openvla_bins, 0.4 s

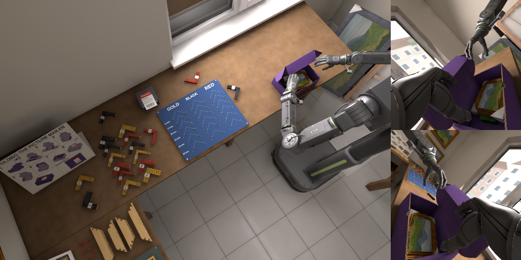R 781 -396 1734, -52 24 82, -85 -22 -48, 65, tips 12 0 105, 18 78 106, 3 77 106, -11 76 103, -23 80 90. L 602 -288 1698, 20 -20 96, -31 92 26, 65, tips 13 0 104, 17 -78 106, 3 -76 105, -11 -77 102, -23 -79 90. Base. Camera 2444, -1 -32 -95

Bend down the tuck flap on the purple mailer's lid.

133 130 121 128 123 126 249 128 122 127 128 134 128 128 135 128 128 138 128 127 133 126 129 132 120 131 129 131 248 128 134 128 128 121 127 128 120 128 128 119 128 128 124 126 128 128 128
